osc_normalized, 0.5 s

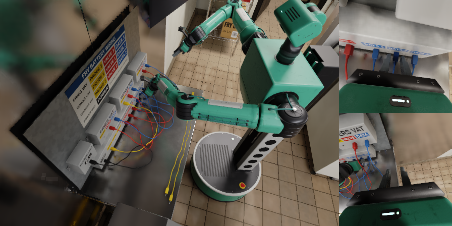R 499 -408 257, 60 -16 -79, -26 -97 0, 28. L 705 -206 62, 59 -16 -79, -27 -96 0, 28. Base. Camera 558 693 1043, -3 -61 -79, -100 -2 5

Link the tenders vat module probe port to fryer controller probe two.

[0.000, 0.000, 0.000, 0.000, 0.000, 0.000, 0.50, -0.093, 0.024, 0.076, 0.000, 0.000, 0.000, 0.50, 0.000, 0.000, 0.000]
